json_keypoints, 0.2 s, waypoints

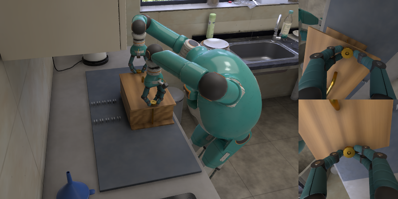R 398 -149 151, 0 1 -100, 98 -19 0, 24, tips 0 -20 146, 12 22 147, -12 19 147. L 399 152 151, 0 0 -100, 92 40 0, 25, tips 0 20 145, 12 -21 147, -12 -21 147. Base. Camera 658 1084 828, -21 -80 -57, -97 24 2
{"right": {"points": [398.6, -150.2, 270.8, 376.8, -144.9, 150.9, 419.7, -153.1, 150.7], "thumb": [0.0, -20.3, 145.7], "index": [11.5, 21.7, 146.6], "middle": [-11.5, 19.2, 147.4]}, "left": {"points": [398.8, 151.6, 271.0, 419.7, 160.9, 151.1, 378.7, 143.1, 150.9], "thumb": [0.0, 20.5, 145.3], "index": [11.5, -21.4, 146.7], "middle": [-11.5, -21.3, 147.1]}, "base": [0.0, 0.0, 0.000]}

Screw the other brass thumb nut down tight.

{"right": {"points": [398.8, -149.1, 270.5, 388.5, -140.2, 150.6, 409.5, -155.6, 150.5], "thumb": [0.0, -3.0, 137.4], "index": [11.5, 5.3, 141.4], "middle": [-11.5, 3.8, 140.8]}, "left": {"points": [398.9, 151.4, 271.2, 412.2, 151.2, 151.3, 386.5, 152.1, 151.2], "thumb": [0.0, 1.5, 137.6], "index": [11.5, -3.9, 141.1], "middle": [-11.5, -2.8, 141.0]}, "base": [0.2, 0.0, 0.000]}
